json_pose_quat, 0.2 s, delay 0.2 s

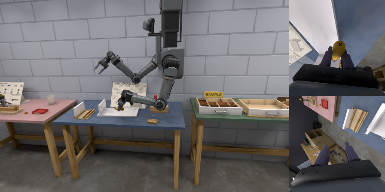R 693 -159 467, 70 17 -69, -67 -18 -72, 50. L 494 -23 103, 38 -37 -85, 48 86 -16, 30. Base. Camera 364 1533 748, -7 -94 -32, -100 9 -4
{"right": {"position": [0.693, -0.159, 0.467], "rotation": [0.306, -0.726, 0.563, -0.248], "gripper": 0.050}, "left": {"position": [0.494, -0.023, 0.103], "rotation": [0.238, 0.221, 0.935, -0.143], "gripper": 0.030}, "base": [0.000, 0.000, 0.000]}

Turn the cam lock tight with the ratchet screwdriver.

{"right": {"position": [0.691, -0.178, 0.360], "rotation": [0.277, -0.707, 0.642, -0.111]}, "left": {"position": [0.513, -0.096, 0.077], "rotation": [0.211, 0.035, 0.912, -0.349], "gripper": 0.000}}
